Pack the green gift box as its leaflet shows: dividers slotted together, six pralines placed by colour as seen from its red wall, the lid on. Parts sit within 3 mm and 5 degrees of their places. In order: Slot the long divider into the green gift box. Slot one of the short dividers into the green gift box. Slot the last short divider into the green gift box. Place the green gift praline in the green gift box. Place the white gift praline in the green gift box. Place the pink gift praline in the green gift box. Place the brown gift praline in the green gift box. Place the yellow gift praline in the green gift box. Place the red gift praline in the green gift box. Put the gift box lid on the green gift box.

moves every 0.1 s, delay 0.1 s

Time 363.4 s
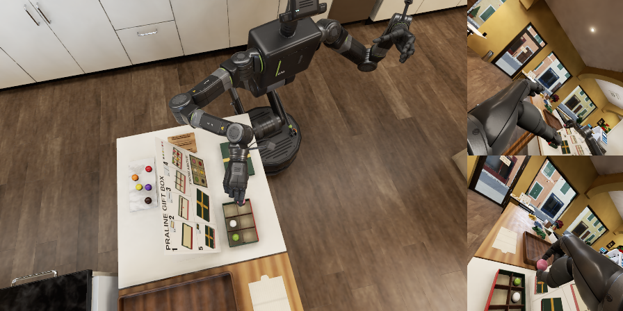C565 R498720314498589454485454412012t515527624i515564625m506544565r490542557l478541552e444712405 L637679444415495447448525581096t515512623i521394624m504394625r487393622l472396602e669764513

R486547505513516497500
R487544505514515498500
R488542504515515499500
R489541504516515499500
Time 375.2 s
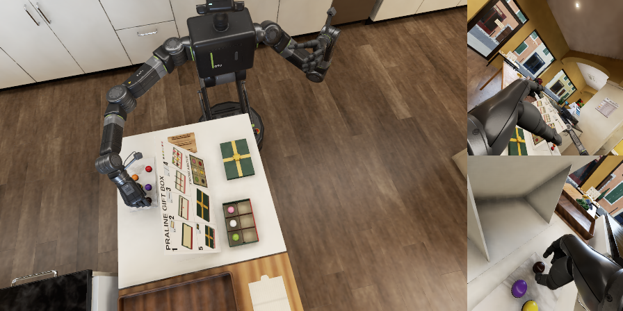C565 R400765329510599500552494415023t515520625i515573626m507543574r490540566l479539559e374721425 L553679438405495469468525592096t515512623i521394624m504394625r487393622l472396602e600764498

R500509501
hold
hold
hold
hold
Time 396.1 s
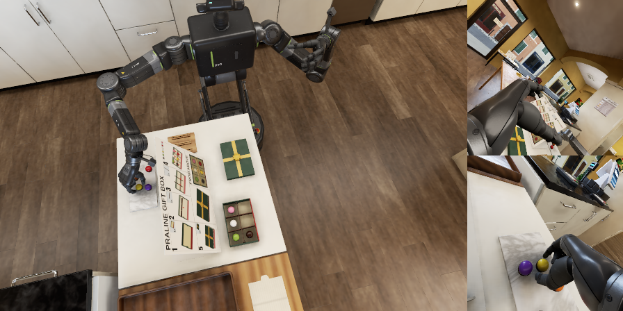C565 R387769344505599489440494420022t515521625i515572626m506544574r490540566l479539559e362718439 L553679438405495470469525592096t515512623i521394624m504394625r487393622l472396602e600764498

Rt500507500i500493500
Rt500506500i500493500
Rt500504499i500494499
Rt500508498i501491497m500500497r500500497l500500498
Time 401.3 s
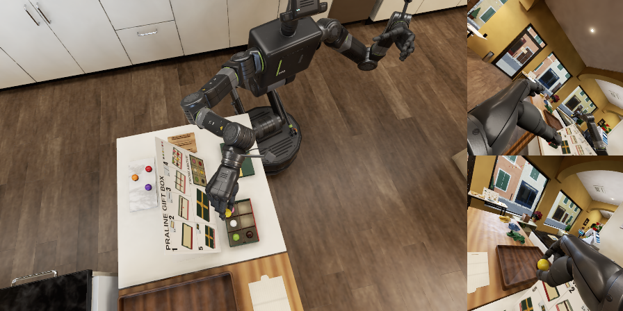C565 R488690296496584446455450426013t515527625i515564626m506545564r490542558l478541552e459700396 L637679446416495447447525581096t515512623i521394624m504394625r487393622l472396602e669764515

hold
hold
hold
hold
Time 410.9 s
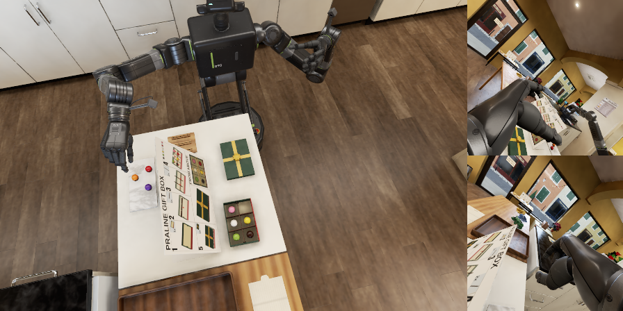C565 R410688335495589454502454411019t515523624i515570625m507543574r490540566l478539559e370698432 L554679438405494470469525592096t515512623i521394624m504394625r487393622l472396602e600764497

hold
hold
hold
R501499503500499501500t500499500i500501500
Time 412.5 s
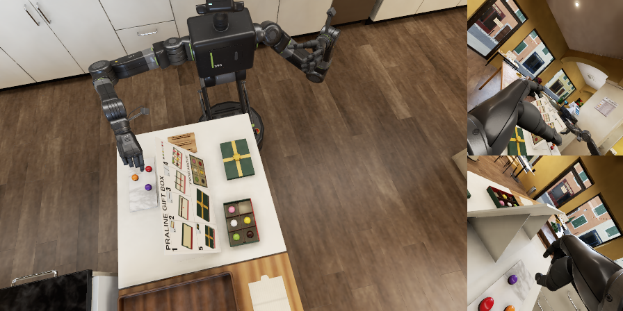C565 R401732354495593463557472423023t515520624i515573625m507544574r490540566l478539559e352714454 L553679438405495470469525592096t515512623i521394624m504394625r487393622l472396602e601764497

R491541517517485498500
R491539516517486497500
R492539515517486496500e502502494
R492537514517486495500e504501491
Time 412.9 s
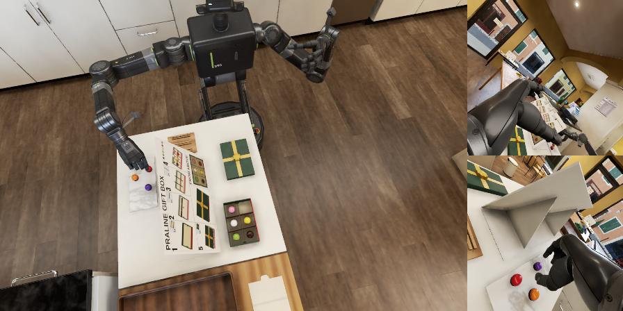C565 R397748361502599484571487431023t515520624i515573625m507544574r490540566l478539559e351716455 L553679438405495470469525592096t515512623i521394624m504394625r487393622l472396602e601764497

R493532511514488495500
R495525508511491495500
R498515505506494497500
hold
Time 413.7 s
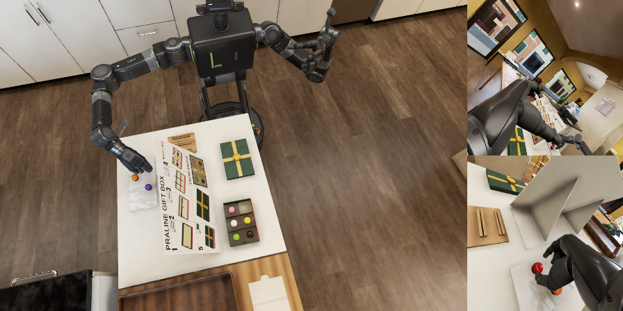C565 R395761366510599503581494441023t515520624i515573625m507544574r490540566l478539559e354717451 L553679438405495470469525592096t515512623i521394624m504394625r487393622l472396602e601764497

R501511500501501500500
R501516499
R500517500
R500512500
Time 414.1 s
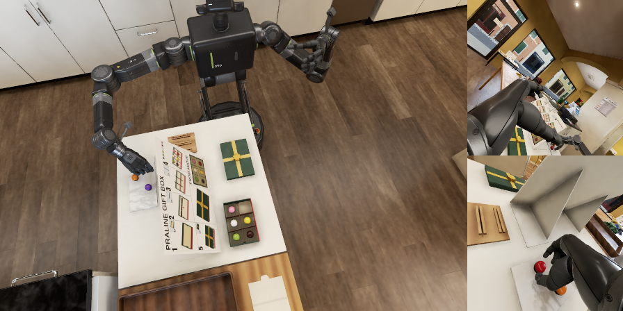C565 R395766365510599504580494441023t515520624i515573625m507544574r490540566l478539559e354718451 L553679438405495470469525592096t515512623i521394624m504394625r487393622l472396602e601764497

R500506501
hold
R501499501
hold
Rt500503500i500497500
Rt500505500i500495500
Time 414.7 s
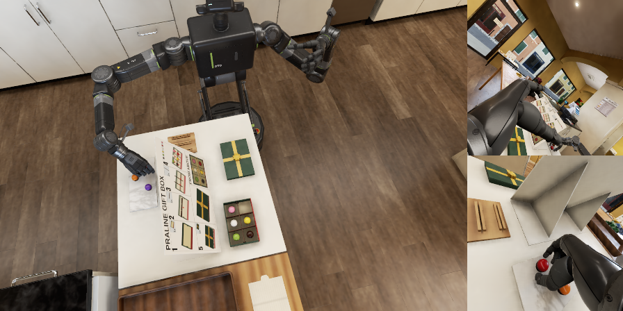C565 R395769365510599504580494441023t515520624i515573625m507544574r490540566l478539559e354719451 L553679438405495470469525592096t515512623i521394624m504394625r487393622l472396602e601764497

Ri500495500
Rt500504500i500495500
Rt500503500i500495500
Rt500503500i500495500
Rt500501500i500497499
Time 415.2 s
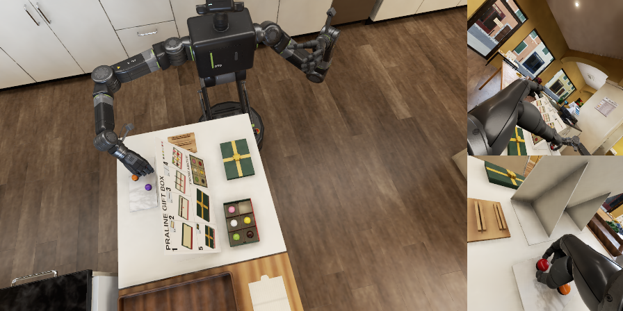C565 R395769365510599504580494441015t515526624i515567626m507544574r490540566l478539559e354719451 L553679438405495470469525592096t515512623i521394624m504394625r487393622l472396602e601764497

Rt501505499i501494498m500500498r500500498l501501498
Rm500500497r500500497
R500493500t501508499i501493499m500500497l501500497
R500486500499500501500m500500497r500500497l500500498
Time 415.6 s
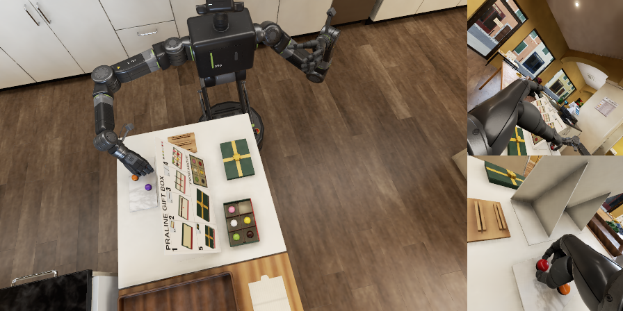C565 R395768365510599504580494441014t515526624i516565625m507544572r490540564l479540558e354719451 L553679438405495470469525592096t515512623i521394624m504394625r487393622l472396602e601764497

R501475499498500501500m500500497r500500497l500500498
R501466499496500502500t500507498m500500497r500500497l500500498
R500456495491501504500m500500497r500500497l501501498
R499450490485502507500m500500497r500501498l500501498
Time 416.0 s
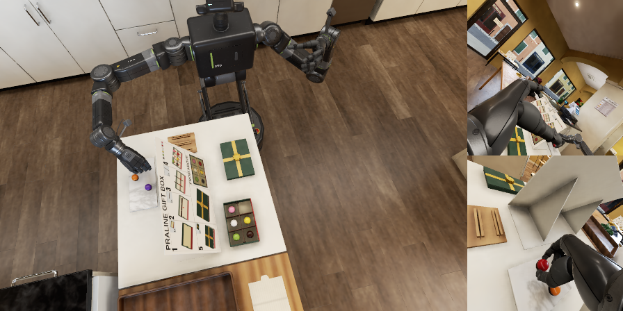C565 R395759364508600500580494441013t515527624i515565626m507544568r490540561l479539555e354717451 L553679438405495470469525592096t515512623i521394624m504394625r487393622l472396602e601764497

R499445487482502508500r500501498
R499443485481502508500
R498442484482503507500e500490499
R498442483483503506500m500501499r500501499l500501499e503488495
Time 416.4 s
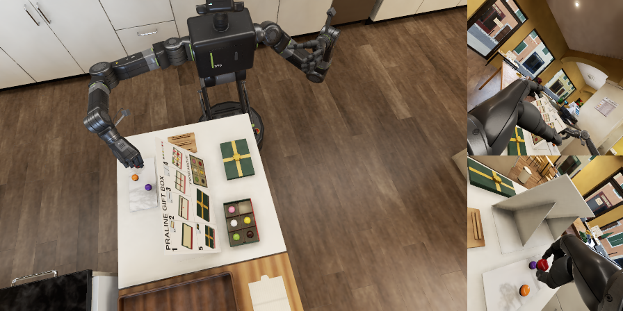C565 R394739358498597477580488441013t515527624i515565626m507544566r490541559l478540553e353715452 L553679438405495470469525592096t515512623i521394624m504394625r487393622l472396602e601764497

R497441483485502505500e506488490
R497442483488502505500e508487486
R496442482491502504500e513484481
R496441482493502502500e516480479
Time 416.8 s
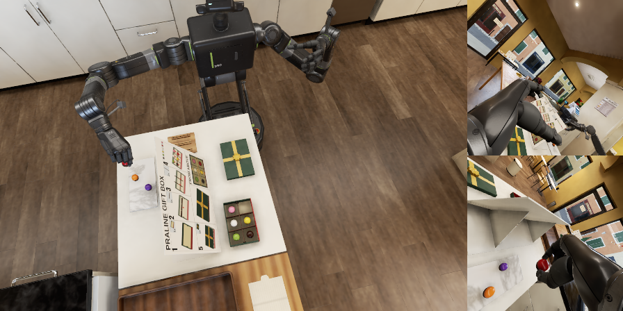C565 R392717351491591460579482441014t515527624i515565626m507545565r490542558l478541552e355710449 L553679438405495470469525592096t515512623i521394624m504394625r487393622l472396602e600764497

R494441482496502501500e521476474
R493443484498502500500e524473474
R491450488499502500500e522473480
R491462494
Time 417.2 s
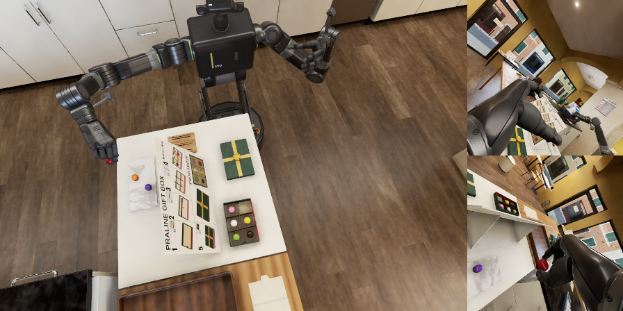C565 R390695344490589456577480440014t515527624i515565626m507545565r490542558l478541552e362701440 L553679438405495470469525592096t515512623i521394624m504394625r487393622l472396602e601764497

R493478499
hold
hold
hold
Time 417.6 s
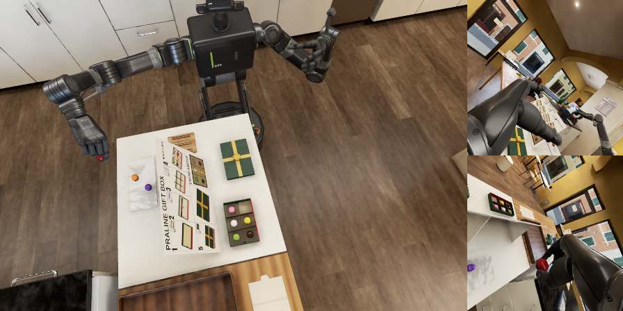C565 R388688343489589456577479439014t515527624i515565626m507545565r490542558l478541552e367696437 L553679438405495470469525592096t515512623i521394624m504394625r487393622l472396602e600764497

hold
B500504499
B499515498
B499530496
B499544494
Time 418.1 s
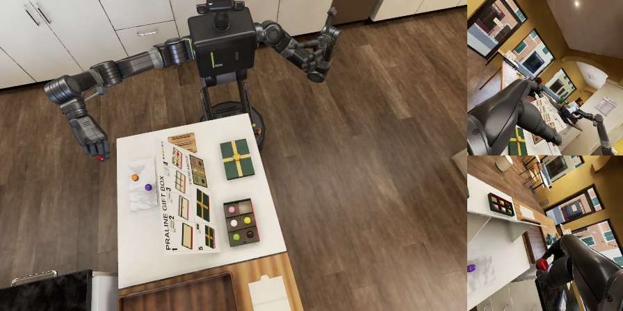C565 R389689343489589456576479439014t515527624i515565626m507545565r490542558l478541552e369696438 L554679438405495470470525592096t515512623i521394624m504394625r487393622l472396602e602764497

B499555492
R504497501 B498559491
B498556491
B498548493
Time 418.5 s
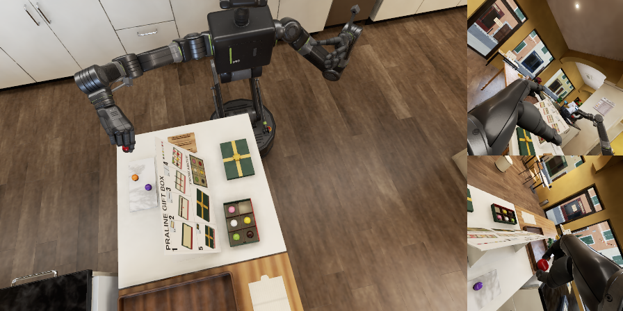C565 R410687352487589456575480437014t515527624i515565626m507545565r490542558l478541552e388695445 L578680442404494472471525593096t515512623i521394624m504394625r487393622l472396602e622765500

B499537495
R495501500500500500500 B499521497
B503508503
B512508517
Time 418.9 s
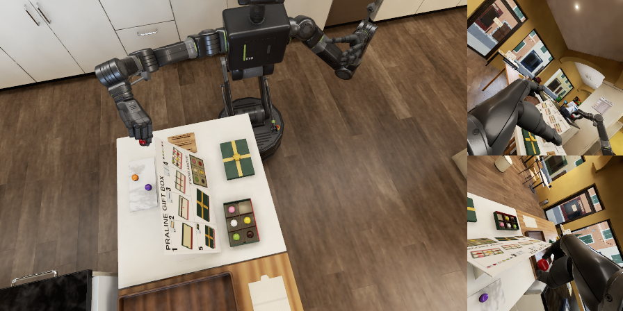C565 R420687356486589456575480436014t515527624i515565626m507545565r490542558l478541552e402696450 L589680444404494473473525593096t515512623i521394624m504394625r487393622l472396602e638764501

B525516534
B537526550
B544533560
B546535563
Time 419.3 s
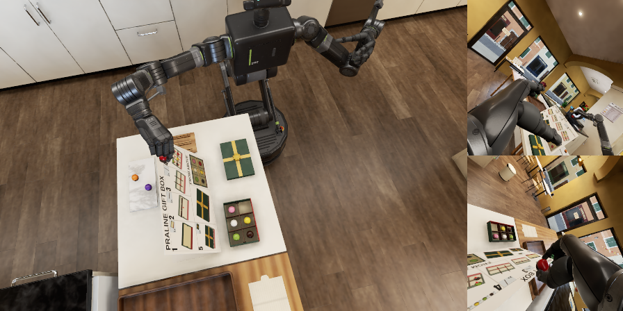C565 R446688337492589455581479445014t515527624i515565626m507545565r490542558l478541552e416695433 L604679443407495463463525589096t515512623i521394624m504394625r487393622l472396602e646764504

B544533560
B538528552
B527520538
B514511520
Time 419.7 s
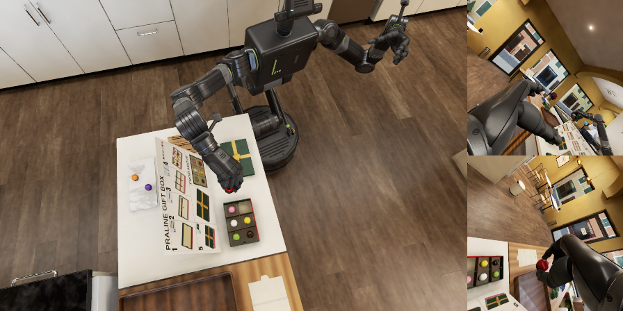C565 R495688313499589455589480459014t515527624i515565626m507545565r490542558l478541552e449695403 L634680444414494449449525582096t515512623i521394624m504394625r487393622l472396602e665764512

Ri501492498r500501499
hold
hold
hold
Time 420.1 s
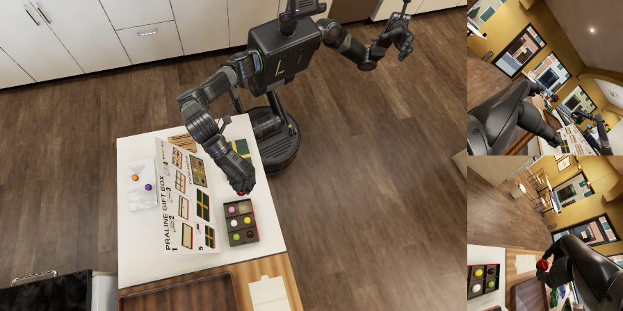C565 R499687313500589454589479460014t515527624i515565626m507545565r490543557l478541552e456696398 L636679446415495447448525581096t515512623i521394624m504394625r487393622l472396602e668764514

hold
hold
hold
hold
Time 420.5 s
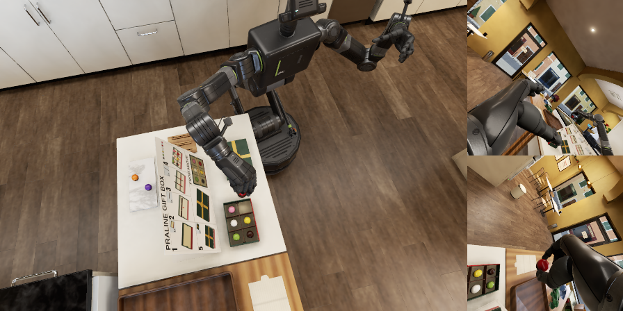C565 R501688312500589454590480460014t515527624i515565626m507545565r490543557l478541552e457695398 L637679445415495447447525581096t515512623i521394624m504394625r487393622l472396602e668764514

hold
hold
hold
R500504497498501500500
R499512494495503499500
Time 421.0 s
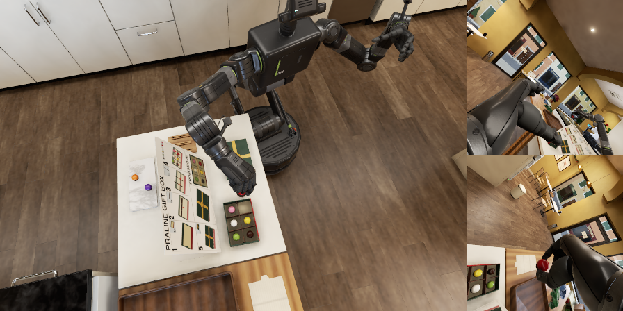C565 R500688312500589454590480460014t515527624i515565626m507545565r490543557l478541552e457695398 L637679445415495447447525581096t515512623i521394624m504394625r487393622l472396602e668764514

R499531495494504498500
R501548498495504497500
R502558503499503497500
R503560506502502497500
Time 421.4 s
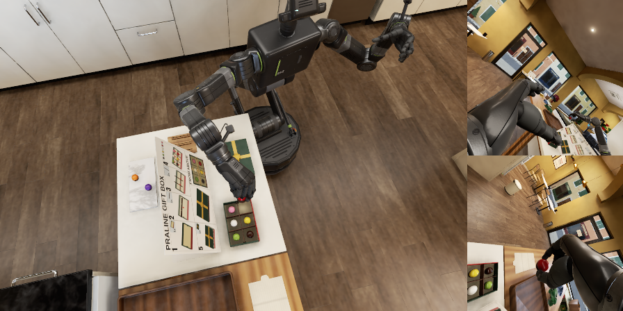C565 R500698310499586449587476458014t515527624i515565626m507545565r490543557l478541552e451703400 L637679445415495447447525581096t515512623i521394624m504394625r487393622l472396602e668764514

R503559509506501497500
R503559511510501497500e487512510
R503558512515501497500
R502556512518500497500
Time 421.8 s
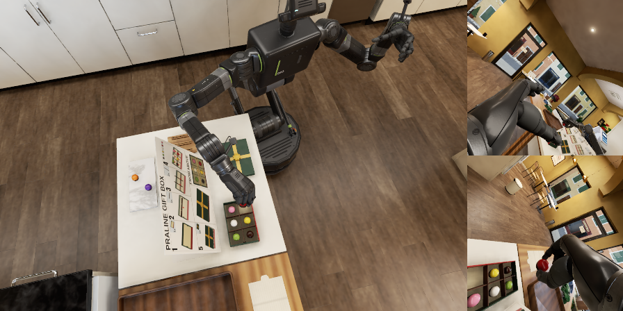C565 R501721312501589455585475454014t515527624i515565626m507545565r490543557l478541552e443711406 L637679445415495447447525581096t515512623i521394624m504394625r487393622l472396602e668764514

R502555511520500496500
R501552510520500496500
R501549509521501496500
R500545508520501496500
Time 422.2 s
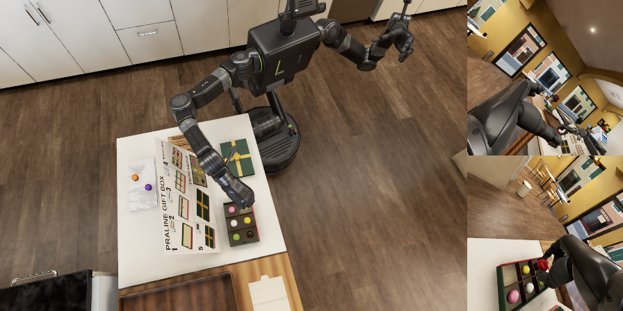C565 R502743317505597478584484449014t515527624i515565626m507545565r490543557l478541552e443714406 L637679445415495447447525581096t515512623i521394624m504394625r487393622l472396602e668764514

R500537506517500497500
R500528504513500498500
R501516503508500499500
hold
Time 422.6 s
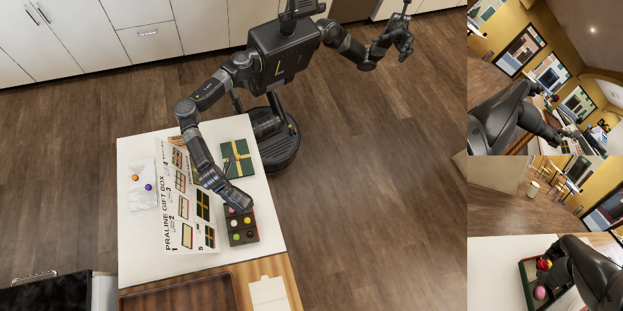C565 R502758320509600501584493446014t515527624i515565626m507545565r490543557l478541552e447717402 L637679445415495447447525581096t515512623i521394624m504394625r487393622l472396602e668764514

hold
R500498501
hold
R500503500
R501511500e501499498
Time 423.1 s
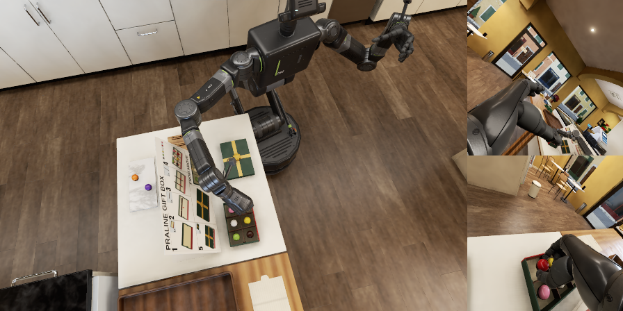C565 R502760321510599504583494445014t515527624i515565626m507545565r490543557l478541552e448718401 L637679445415495447447525581096t515512623i521394624m504394625r487393622l472396602e668764514

R501517500
R501518501
R500515501
R500512501
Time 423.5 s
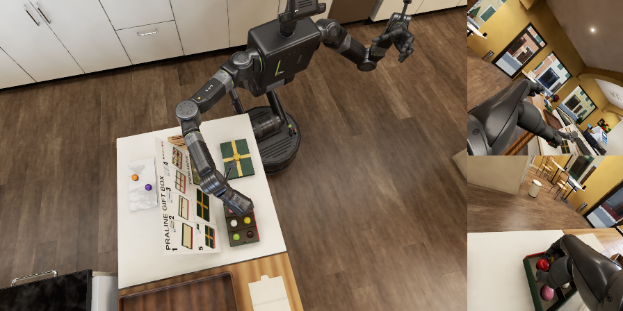C565 R502766320509599504583494445014t515527624i515565626m507545565r490543557l478541552e448718401 L637679445415495447447525581096t515512623i521394624m504394625r487393622l472396602e668764514

R500507501
hold
hold
hold
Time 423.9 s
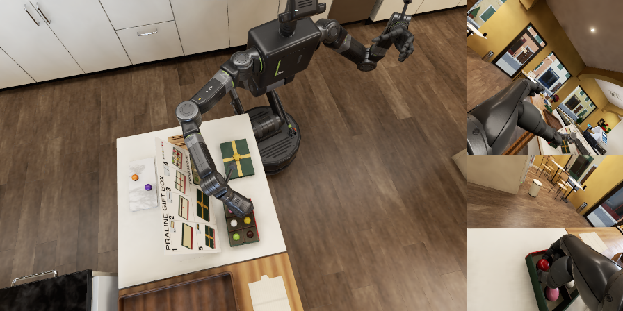C565 R503769320510599504583494445013t515527624i515565626m507545565r490543557l478541552e448719401 L637679445415495447447525581096t515512623i521394624m504394625r487393622l472396602e668764514

Rt501503500i500496499
R499499501t501500500i500499500
R499498501t500499500i500501500
R499497501t500498500i500502500
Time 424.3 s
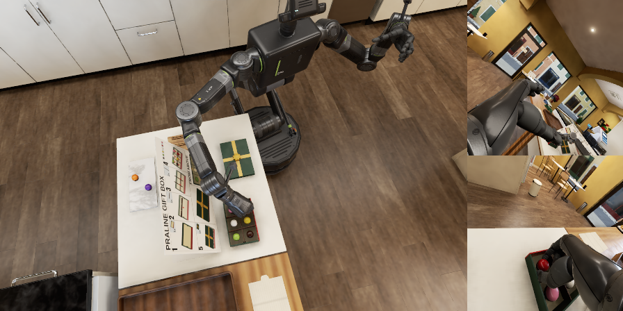C565 R503769320509599504583494445015t515526624i515566626m507545565r490543557l478541552e448719401 L637679445415495447447525581096t515512623i521394624m504394625r487393622l472396602e668764514

R500496501500500500500t500498500i500502500
R500495501t500497500i500502500
R501495501t500497500i501502500
R500493501
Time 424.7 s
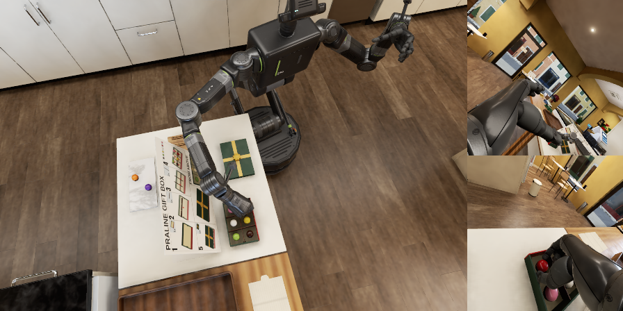C565 R502768320509599504583494445018t515524624i515568626m507545565r490543557l478541552e448719401 L637679445415495447447525581096t515512623i521394624m504394625r487393622l472396602e668764514

R500488501i500501500
R501481501t500501500i499502500m500500502r500499502l500499501
R504476503497497501500i499501500m500499505
R509473506493494501500m500500506r500497504l501498503
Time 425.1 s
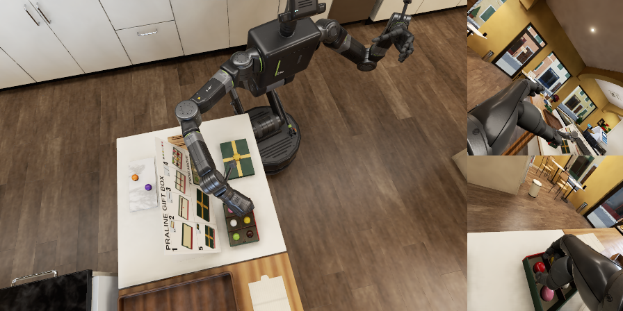C565 R502764320509599504583494445020t515523624i515570626m507545566r490542558l478541553e448718401 L637679445415495447447525581096t515512623i521394624m504394625r487393622l472396602e668764514

R516474511488491502500m499500505r500499506l501498503
R523478514485489502500m499499504l501499505
R528481517484487502500m500499503l500500504
R530482517484486502500m500500502r500500502
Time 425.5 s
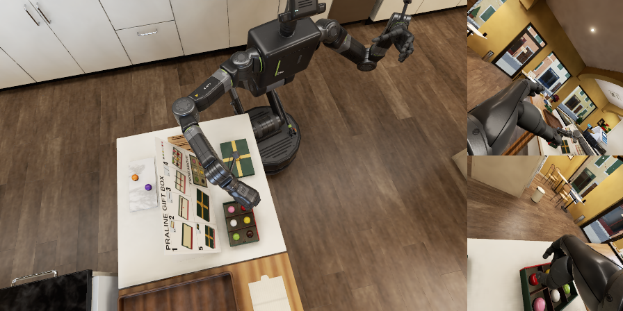C565 R509755324507599489590489457018t515524624i515571626m506543572r490540564l479539557e445717403 L637679445415495447447525581096t515512623i521394624m504394625r487393622l472396602e668764514

R531483519484485503500
R531484519485485503500l500500501
R532484521486484503500e499495501
R534484522487484503500
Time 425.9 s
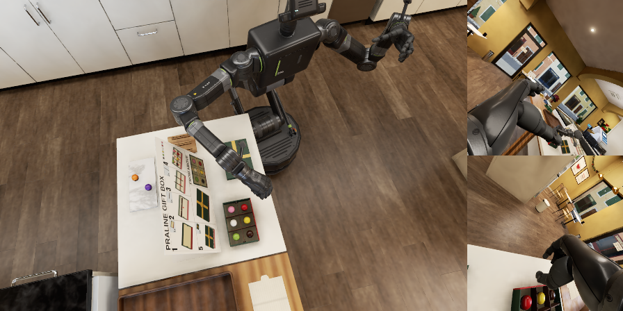C565 R520749330508595470596485478019t515524624i515571626m506544574r490540565l478539559e444716405 L637679445415495447447525581096t515512623i521394624m504394625r487393622l472396602e668764514

R536484524487483503500
R537484526488483503500
R536484529490482504500
R535484532493481504500
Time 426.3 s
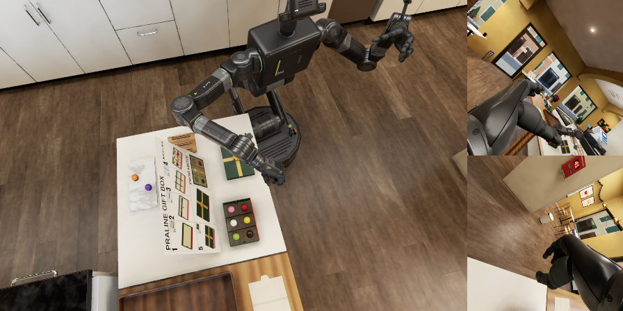C565 R534743338512590457599488502019t515524624i515571626m506544574r490540566l478539560e445715404 L637679445415495447447525581096t515512623i521394624m504394625r487393622l472396602e668764514

R528487531495483504500
R518491527498487503500
R508495517499492502500
R502497508
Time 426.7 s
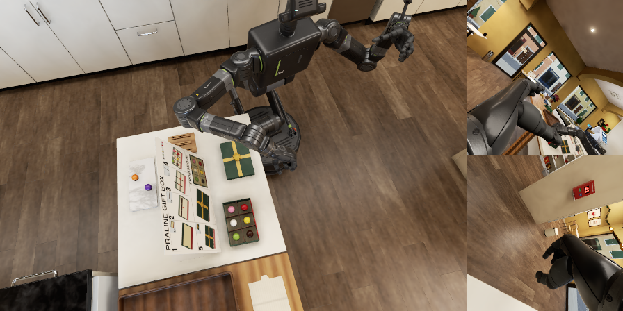C565 R543738349516588455597493523019t515524624i515571626m506544574r490540566l478539560e448714401 L637679445415494447447525581096t515512623i521394624m504394625r487393622l472396602e668764514

hold
hold
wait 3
Rt500496501i500505501m500500505
Rt500485502i500516501m499504522
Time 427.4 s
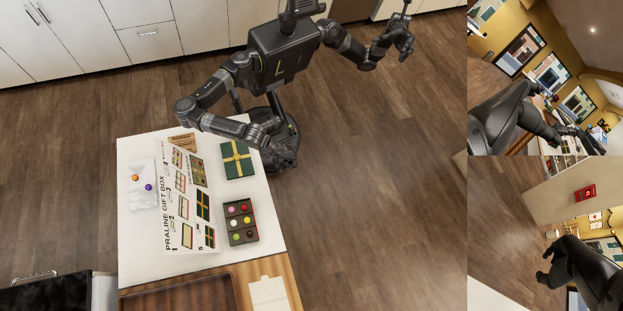C565 R544738350517588455597494524019t515524624i515571626m506544574r490540566l478539560e448714401 L637679445415495447447525581096t515512623i521394624m504394625r487393622l472396602e668764514

Rt500473501i503524501m498526544
Rt500470498i507527498m498549545
R500499501t500478497i506520497m500551528
Ri506510497m502539507
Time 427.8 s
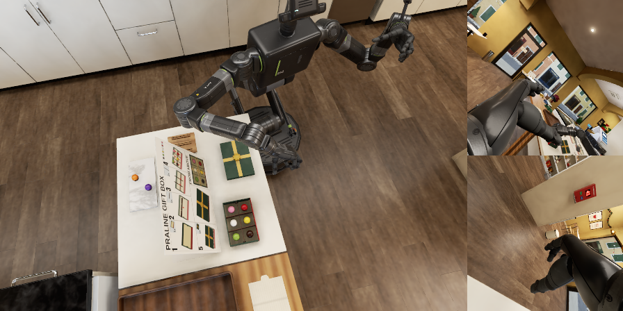C565 R544738350517588455597494524078t515495625i520599626m504577623r490540566l478539560e448714401 L637679445415495447447525581096t515512623i521394624m504394625r487393622l472396602e668764514

Rm502520500
hold
R501499502t500502501i500494501m501496500
R505497508499495502500t500507501i500488501m500488500
